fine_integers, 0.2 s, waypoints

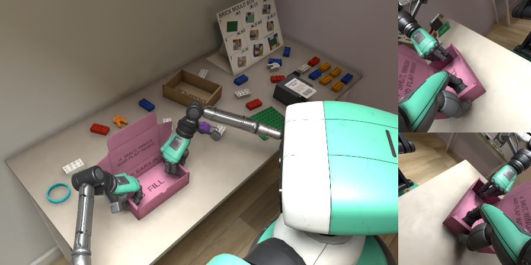R 514 -82 35, 1 -7 -100, -9 99 -7, 5, tips 15 36 123, 23 56 125, 6 55 124, -10 43 55, -22 42 51. L 515 114 30, 0 6 -100, 6 100 6, 5, tips 16 -36 124, 23 -56 124, 6 -56 123, -10 -44 55, -22 -42 51. Base. Camera 8 378 945, 46 -51 -73, -70 -71 5
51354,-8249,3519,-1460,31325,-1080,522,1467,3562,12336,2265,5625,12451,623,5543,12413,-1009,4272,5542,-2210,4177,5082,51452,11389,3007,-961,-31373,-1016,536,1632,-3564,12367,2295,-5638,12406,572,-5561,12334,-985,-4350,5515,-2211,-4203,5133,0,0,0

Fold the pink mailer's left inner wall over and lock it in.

51961,-7691,3534,-1536,31285,-1040,798,1488,3437,12348,2266,5736,12456,624,5735,12419,-1047,4215,5606,-2126,4080,5148,51856,11679,2994,-899,-31351,-979,878,1626,-3434,12379,2279,-5800,12414,573,-5715,12338,-997,-4316,5587,-2167,-4201,5131,-35,-67,0
